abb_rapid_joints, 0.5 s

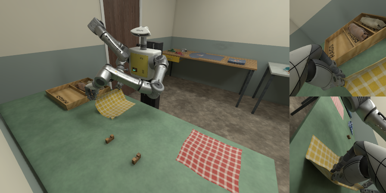R joints 129 34 -106 132 -135 49 -106, 458 51 932, 49 -12 -87, 34 94 6, 0, tips 18 48 134, 26 57 137, 5 51 134, -12 52 131. L joints 66 38 -38 89 96 -75 -29, 692 50 941, 1 -16 -99, -9 98 -16, 0, tips 17 -43 136, 25 -54 136, 7 -49 135, -11 -51 131. Torso joints 603. Base. Camera 1122 794 1410, -71 -50 -50, -59 80 3
T_ROB_R: MoveAbsJ [129.3,33.7,-106.2,131.5,-134.5,49.3,-105.7], vmax, fine, tool0;
T_ROB_R: g_MoveTo 0.0;
T_ROB_R: Set_thumb [18.1,48.0,134.2];
T_ROB_R: Set_index [25.9,57.4,136.7];
T_ROB_R: Set_middle [4.8,50.5,134.0];
T_ROB_R: Set_ring [-11.5,51.6,131.4];
T_ROB_L: MoveAbsJ [65.6,38.3,-37.6,89.3,95.7,-74.9,-29.5], vmax, fine, tool0;
T_ROB_L: g_MoveTo 0.0;
T_ROB_L: Set_thumb [17.2,-43.4,135.6];
T_ROB_L: Set_index [24.9,-54.4,135.8];
T_ROB_L: Set_middle [7.0,-49.3,134.5];
T_ROB_L: Set_ring [-11.3,-51.4,131.3];
Set_torso [603.4];
Set_base [0.0,0.0,0.0];

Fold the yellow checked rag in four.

T_ROB_R: MoveAbsJ [127.2,31.5,-105.6,131.2,-136.2,51.3,-104.4], vmax, fine, tool0;
T_ROB_R: Set_thumb [21.6,77.4,118.9];
T_ROB_R: Set_index [20.2,34.5,126.1];
T_ROB_R: Set_middle [5.4,43.2,129.8];
T_ROB_L: MoveAbsJ [63.6,38.9,-37.5,89.7,95.3,-74.2,-31.0], vmax, fine, tool0;
T_ROB_L: Set_thumb [21.9,-79.6,118.3];
T_ROB_L: Set_index [20.1,-34.0,126.7];
T_ROB_L: Set_middle [5.7,-42.2,130.6];
T_ROB_L: Set_ring [-11.3,-52.2,131.4];
Set_base [0.2,-0.1,0.0];
